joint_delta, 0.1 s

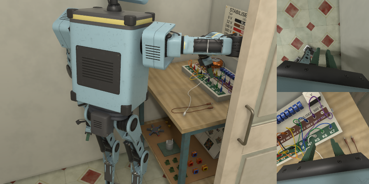R joints 103 73 -111 122 -120 82 -65, 385 -423 965, 18 -32 -93, -87 -49 0, 51. L joints 31 25 -123 62 29 -41 33, 34 288 474, -15 21 -97, 88 47 -4, 20. Torso joints 509. Base. Camera -1050 -660 1682, 76 38 -52, 44 -90 -2

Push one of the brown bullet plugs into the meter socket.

R513505510459615514629500 L498498499496503502498500 T501 B500500500
